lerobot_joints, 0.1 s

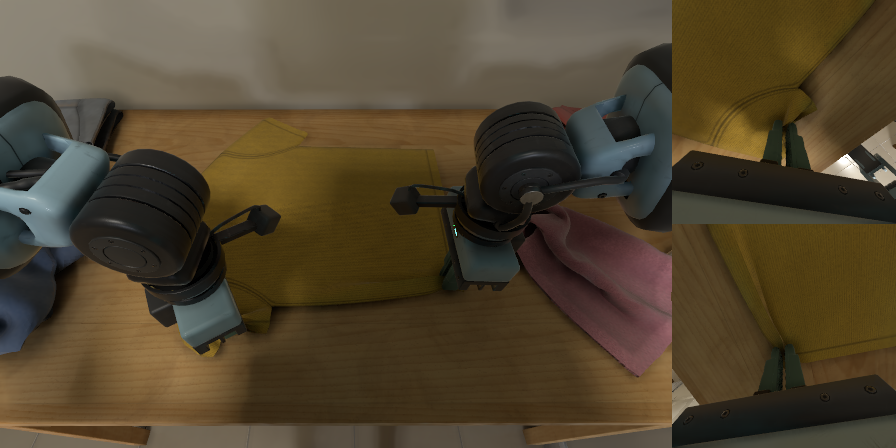R joints 143 38 -115 123 -84 71 -8, 428 -156 14, 0 0 -100, 100 -3 0, 6. L joints -38 144 67 133 94 -72 33, 365 134 14, 0 0 -100, -87 -50 0, 7. Torso joints 304. Base. Head 0 52. Camera 219 0 398, 62 0 -79, 0 -100 0
{"right_j1.pos": 143.0, "right_j2.pos": 38.5, "right_j3.pos": -115.3, "right_j4.pos": 122.7, "right_j5.pos": -84.1, "right_j6.pos": 71.1, "right_j7.pos": -8.3, "right_grip.pos": 5, "left_j1.pos": -37.8, "left_j2.pos": 143.5, "left_j3.pos": 67.3, "left_j4.pos": 133.3, "left_j5.pos": 93.5, "left_j6.pos": -71.5, "left_j7.pos": 33.0, "left_grip.pos": 6, "t1.pos": 304.1, "forward.pos": 0.0, "left.pos": 0.0, "turn_left.pos": 0.0, "pan.pos": -0.1, "tilt.pos": 52.0}

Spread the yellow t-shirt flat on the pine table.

{"right_j1.pos": 142.7, "right_j2.pos": 38.3, "right_j3.pos": -115.5, "right_j4.pos": 122.3, "right_j5.pos": -84.3, "right_j6.pos": 71.0, "right_j7.pos": -8.5, "right_grip.pos": 7, "left_j1.pos": -37.9, "left_j2.pos": 143.3, "left_j3.pos": 67.0, "left_j4.pos": 133.1, "left_j5.pos": 93.3, "left_j6.pos": -71.5, "left_j7.pos": 32.7, "left_grip.pos": 7, "t1.pos": 303.9, "forward.pos": 0.1, "left.pos": 0.0, "turn_left.pos": 0.0, "pan.pos": -0.1, "tilt.pos": 52.0}
